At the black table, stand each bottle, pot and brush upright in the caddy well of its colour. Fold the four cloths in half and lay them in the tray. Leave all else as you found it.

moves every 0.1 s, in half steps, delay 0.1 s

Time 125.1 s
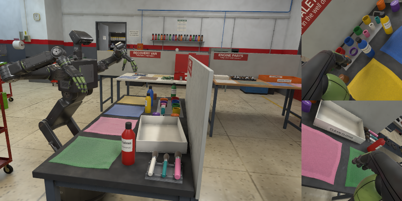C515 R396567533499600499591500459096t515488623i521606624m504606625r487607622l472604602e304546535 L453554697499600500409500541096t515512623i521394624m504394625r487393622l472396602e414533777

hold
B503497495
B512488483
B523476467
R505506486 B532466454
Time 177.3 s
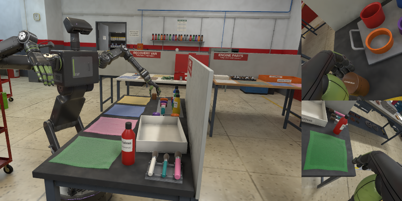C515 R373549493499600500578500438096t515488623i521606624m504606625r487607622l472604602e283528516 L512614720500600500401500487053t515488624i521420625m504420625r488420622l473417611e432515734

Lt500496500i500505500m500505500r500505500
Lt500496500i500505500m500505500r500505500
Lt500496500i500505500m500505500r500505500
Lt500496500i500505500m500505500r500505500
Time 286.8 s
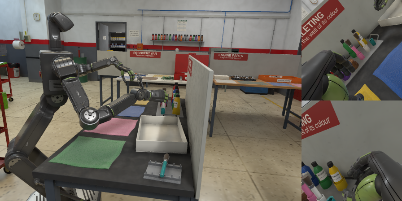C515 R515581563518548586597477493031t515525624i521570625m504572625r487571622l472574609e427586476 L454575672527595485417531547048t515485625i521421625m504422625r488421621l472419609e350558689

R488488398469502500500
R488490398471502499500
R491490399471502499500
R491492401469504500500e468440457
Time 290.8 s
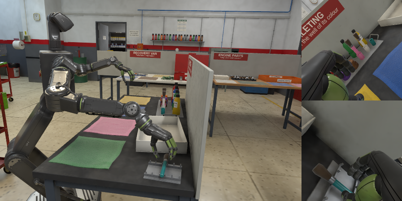C515 R514609432513597481598484487033t515522624i521571626m504571625r487571622l472574609e408556445 L454575672527595485417531547048t515485625i521421625m504422625r488421621l472419609e351558689

R501518498500508500500
R500520498500508500500
R498522499
R498520500
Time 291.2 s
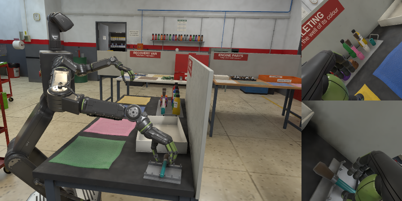C515 R514613431512597480597484482033t515522624i521571626m504571625r487571622l472574609e410556446 L454575672527595485417531547048t515485625i521421625m504422625r488421621l472419609e351558689

R498516500
R498514500500502500500
hold
hold
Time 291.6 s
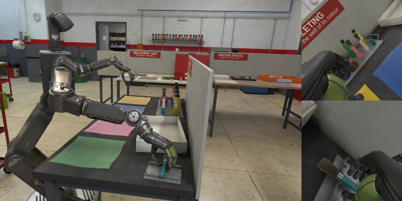C515 R514618431512597480597485481033t515522624i521571626m504571625r487571622l472574609e411556447 L454575672527595485417531547048t515485625i521421625m504422625r488421621l472419609e351558689

hold
Rt500504500i500494500m500496500r500495500l500496500
hold
Ri500494500m500496501r500495500l500496500
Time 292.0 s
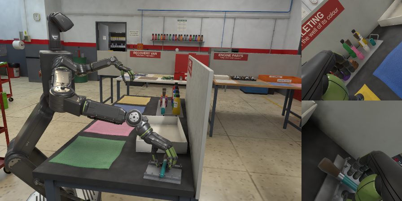C515 R514618431512597480597485481030t515524624i521568626m504569625r487569622l472572610e411556447 L454575672527595485417531547048t515485625i521421625m504422625r488421621l472419609e351558689

Rt500503500i500494499m500496500r500495500l500495500
Rt500503500i500494500m500495500r500495500l500495500
Ri500495500m500494500r500495500l500494500
Rt500503500i500496500m500495500r500495500l500494500
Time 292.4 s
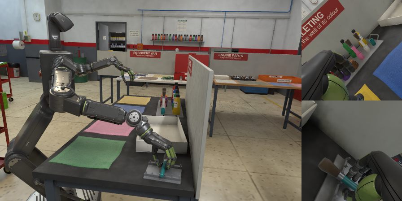C515 R514618431512597480597485481019t515528624i521561625m504564625r487563622l472566610e411556447 L454575672527595485417531547048t515485625i521421625m504422625r488421621l472419609e351558689

Rt500503501i500499500m500495500r500495500l500494500
Rt500504501m500495500r500495500l500494500
Rt500504500i500501500m500495500r500494500l500494500
Rt500504500m500499500r500494500l500494500
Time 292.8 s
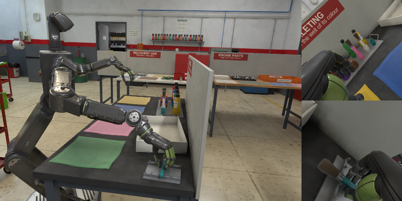C515 R514618431512597480597485481013t515531625i521559626m504558626r487557622l472559610e411556447 L454575672527595485417531547048t515485625i521421625m504422625r488421621l472419609e351558689

Rt500509497i500495498m500498498r501498499l501497500
Rt501517494i499491497m500497497r501496499
Rt502522491i499489496m500494497r501495498
Rt501520493r500497499
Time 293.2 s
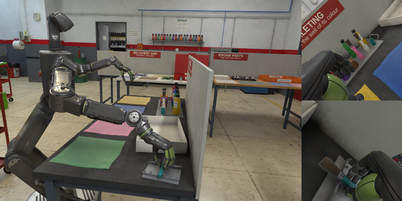C515 R514618431511597480597485481010t516533624i521558625m504558625r487555622l473555610e411556447 L454575672527595485417531547048t515485625i521421625m504422625r488421621l472419609e351558689

Rr500497498
Ri500489496m501495498
hold
Rt500519493r501499500
R498492500
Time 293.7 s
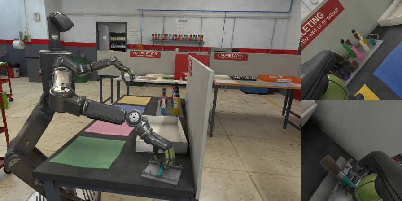C515 R514618431512597480597485481009t517533624i521558625m504557625r487554621l473555610e411556447 L454575672527595485417531547048t515485625i521421625m504422625r488421621l472419609e351558689

R498484500
R497478503
R497476503
R498476500t499518494r500497499
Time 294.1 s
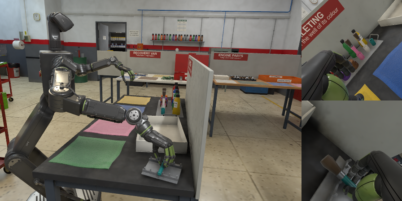C515 R514616431512597480597484480009t517534624i521558625m504557625r488555622l473555610e411556446 L454575672527595485417531547048t515485625i521421625m504422625r488421621l472419609e351558689

R498476500
R496482501
R496490501
hold
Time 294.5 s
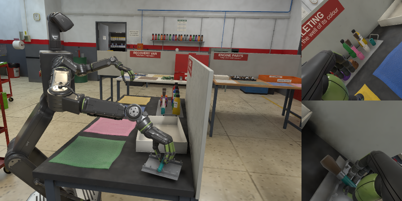C515 R514612431511597480597485480009t516533624i521558625m504557625r487554622l473555610e410555446 L454575672527595485417531547048t515485625i521421625m504422625r488421621l472419609e351558689

hold
R500498500500496498500
R500500500500492498500
R500502498498490500500
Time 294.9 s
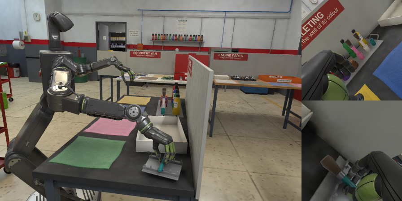C515 R514613431512597480597484482009t516533624i521558625m504557625r487554622l473555610e410555446 L454575672527595485417531547048t515485625i521421625m504422625r488421621l472419609e351558689

R500502500500490500500
R498504500500490500500
R498504499500490500500
R500502498500490500500
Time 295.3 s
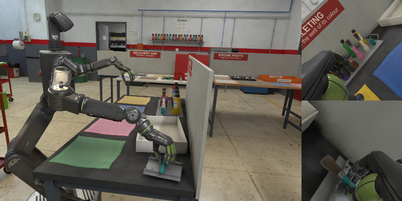C515 R515614431513597481598485490009t516533624i521558625m504557625r487554622l473555610e411555446 L454575672527595485417531547048t515485625i521421625m504422625r488421621l472419609e351558689

R500502498500490498500t498519493r500497498e512480497
R500502498500492498500e515456494
R500506500500494500500e522444496
R500510502500496500500
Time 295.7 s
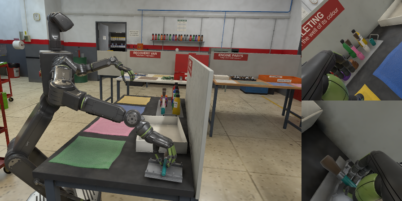C515 R515616430515597482599484496009t516534624i521558625m504557625r487554621l473555610e412550445 L454575672527595485417531547048t515485625i521421625m504422625r488421621l472419609e350558689

R499510502
hold
R496498501
hold
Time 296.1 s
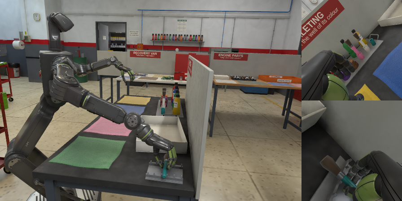C515 R516618430515597482599484498009t516534624i521558625m504557625r487554621l473555610e415546445 L454575672527595485417531547048t515485625i521421625m504422625r488421621l472419609e351558689

hold
R499498502
R499500502
R496500501498500492500
R494500501496500485500
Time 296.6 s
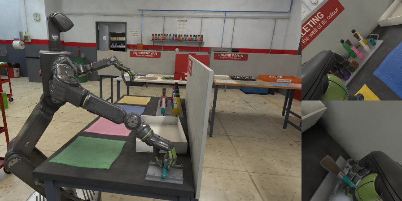C515 R516618430515597482599484498009t516534624i521558625m504557625r487554621l473555610e415545445 L454575672527595485417531547048t515485625i521421625m504422625r488421621l472419609e351558689

R492500502497500480500
R492498502496500478500
R492498502496500478500t498517494r501497499
R494498501497500480500
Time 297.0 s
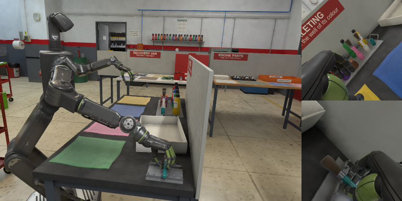C515 R515618430528594480596471499009t516534624i521558625m504558625r487555621l473555610e409552444 L454575672527595485417531547048t515485625i521421625m504422625r488421621l472419609e351558689

R494498501497500480500
R494498501496500478500
R495498503496500478500
R495498503497500480500
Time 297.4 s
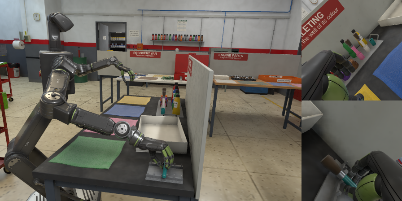C515 R515619431542588478590457499009t515535624i521559625m504558626r487555622l473555610e401565447 L454575672527595485417531547048t515485625i521421625m504422625r488421621l472419609e351558689

R496498501497500488500
hold
R498498500500500498500
hold
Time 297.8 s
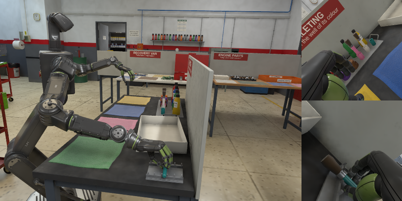C515 R515619431549584477586450501009t515535624i521559625m504558626r487556622l473555610e398572450 L454575672527595485417531547048t515485625i521421625m504422625r488421621l472419609e351558689

Rt499515495i499487495m500493497r501494498
hold
R498496500501500504500
R498494500503500512500
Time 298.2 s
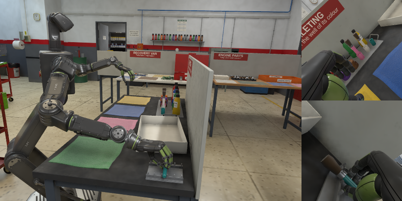C515 R515619431548584477587450500009t515534624i521558625m504558626r487556622l473555610e399571449 L454575672527595485417531547048t515485625i521421625m504422625r488421621l472419609e351558689

R500492502504500515500
R500492502504500515500
R500492502503500518500t500517494
R500492502503500518500
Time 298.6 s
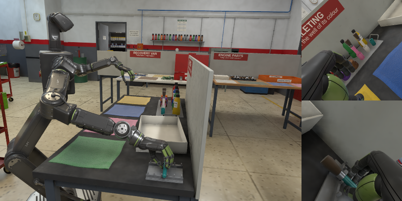C515 R515618431539590479592460499009t515534624i521557625m504557625r487555622l473555610e402563446 L454575672527595485417531547048t515485625i521421625m504422625r488421621l472419609e351558689

R500492502503500518500
R500494502503500518500
R502494501503500518500
R502492501504500517500i499490496m501496498
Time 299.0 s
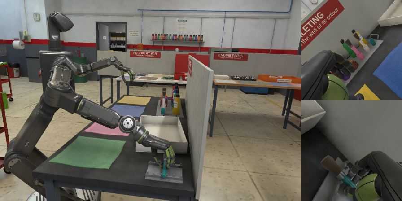C515 R515618431526595480596473499009t515533624i521557625m504556625r488554622l473555610e409551444 L454575672527595485417531547048t515485625i521421625m504422625r488421621l472419609e351558689

R500492502504500515500e528476505
R499492502503500512500e514494505
R499490502502500508500e505502503
R497490503e498506500
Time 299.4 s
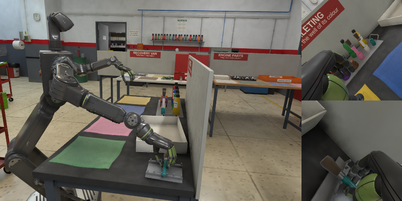C515 R516617431515597482599484498009t515533624i521557625m505556625r488553621l473555610e415545445 L454575672527595485417531547048t515485625i521421625m504422625r488421621l472419609e350558689

R496490501
hold
hold
R498496500500500498500
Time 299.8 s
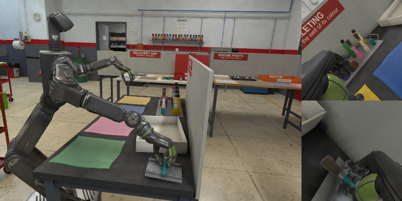C515 R516616431515597482599485498009t515533624i521557625m505556625r488553621l473555610e414546445 L454575672527595485417531547048t515485625i521421625m504422625r488421621l472419609e351558689

R496498499498500492500
R494500500496500485500
R494500500497500480500
R494498500496500478500
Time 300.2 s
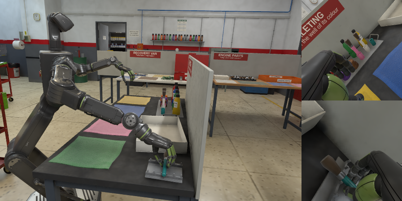C515 R516617431522596481597477498009t515533624i521557625m505556625r488553621l473555610e412548445 L454575672527595485417531547048t515485625i521421625m504422625r488421621l472419609e351558689

R492496500496500476500
R492496502496500476500
R494498501496500476500
R494498501496500476500
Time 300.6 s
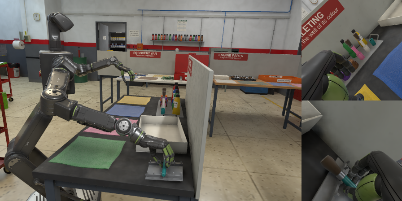C515 R515617431538590479592461499009t515533624i521557625m505556625r488553621l473555610e403559445 L454575672527595485417531547048t515485625i521421625m504422625r488421621l472419609e351558689

R494500501496500476500
R494498500496502478500
R494498500496502478500
R494498501497500480500
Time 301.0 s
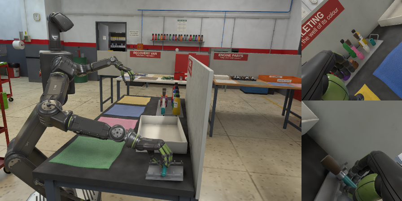C515 R515617431552582476584446500009t515534624i521557625m505557625r488554622l473555610e397573450 L454575672527595485417531547048t515485625i521421625m504422625r488421621l472419609e351558689

R496500501
R498498500499500496500
hold
Rt501517495i499489496
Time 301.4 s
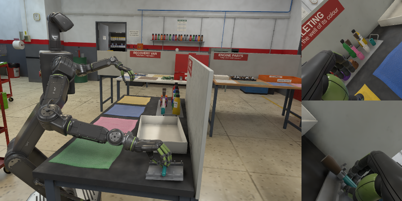C515 R515617431558578475580441501008t515534624i521558625m505557625r487555622l473555610e395579453 L454575672527595485417531547048t515485625i521421625m504422625r488421621l472419609e351558689

R496496501500500500500
R498496500502500508500
R500494500504500517500
R502492500504500524500
R502494501505500526500
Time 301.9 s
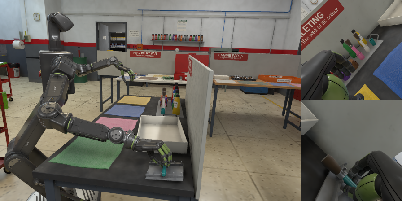C515 R515617431552582476584446500009t515534624i521558625m505557625r487555622l473555610e397574451 L454575672527595485417531547048t515485625i521421625m504422625r488421621l472419609e351558689

R502494501505500526500
R502494501505500526500
R500494502504500515500
R499496502501500506500
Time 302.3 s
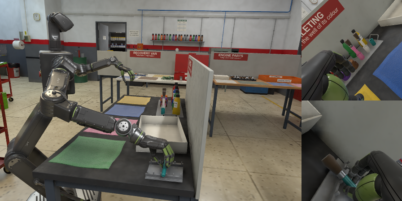C515 R515617431535591479593463499009t516534624i521557625m505557625r488553621l473555610e404558445 L454575672527595485417531547048t515485625i521421625m504422625r488421621l472419609e351558689

R496496501
hold
hold
hold
R498498500501498506500t500521492i500487495
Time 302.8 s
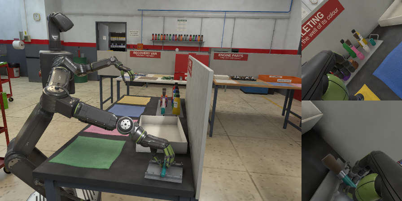C515 R515617431533592479594466498009t516533625i521557625m505557625r488553621l473555610e405556445 L454575672527595485417531547048t515485625i521421625m504422625r488421621l472419609e351558689

R500500500501498512500t501527488i499484493m500494497r500496498
R500502500502500514500t501528488i499483493
R500502502501502512500t501529487i499482492m500492497l500499500
R499500502496500509500t501529488i500481492
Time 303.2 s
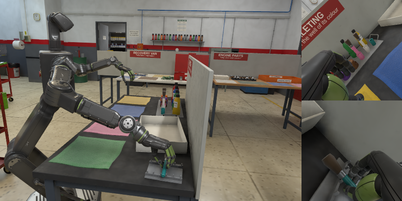C515 R516618431527594481596473499008t516534624i520557625m504556625r487552621l473555610e410550444 L454575672527595485417531547048t515485625i521421625m504422625r488421621l472419609e351558689

R497496503491500504500
R497496503490500502500t500530487i497483493m500494498r501497499
R497496503490500501500
R497496505488500501500
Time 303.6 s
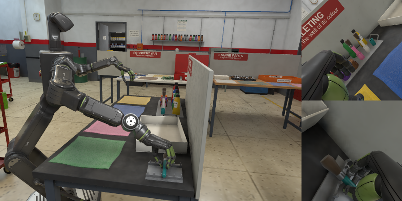C515 R515618431522594476597477500007t516533625i525555625m504555625r487553621l473554610e411549445 L454575672527595485417531547048t515485625i521421625m504422625r488421621l472419609e351558689

R497494505486500502500
R499494504486500502500
R499494504486500502500
R497496505486500503500
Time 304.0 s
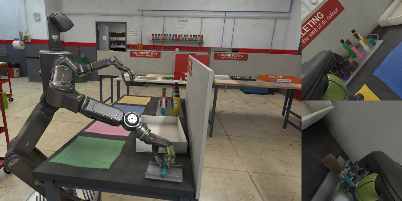C515 R516618431521592467598478502007t516534624i522556625m504556625r488553621l473554610e411552445 L454575672527595485417531547048t515485625i521421625m504422625r488421621l472419609e351558689

R497494505486500503500
hold
hold
hold
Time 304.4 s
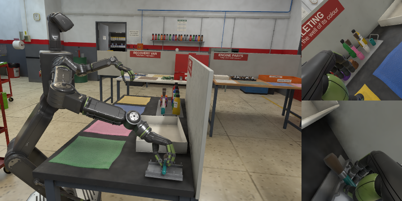C515 R516618432520589459598480504007t516534624i522556625m504556625r488553621l473554610e411552445 L454575672527595485417531547048t515485625i521421625m504422625r488421621l472419609e351558689

R498496500t500515495i499491497m500496498r500498499
R498494500t500499500i500499500m500499500r500500501
Rt500498500i500502500m500502500r500502500l500502500
Rt500496500i500504500m500504500r500504500l500505500
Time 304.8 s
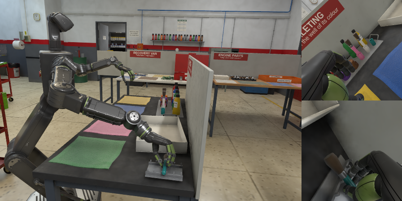C515 R516618431519589459598480504008t516533625i522557625m503556626r487553621l473554610e411552445 L454575672527595485417531547048t515485625i521421625m504422625r488421621l472419609e351558689

Rt499492499i500511500m500511500r500512500l499514500
Rt499489499i500514499m500513499r500516500l500517500
Rt499492500i499510500m500510500l500513500
Rt500497500i499504500r500508500l501507499
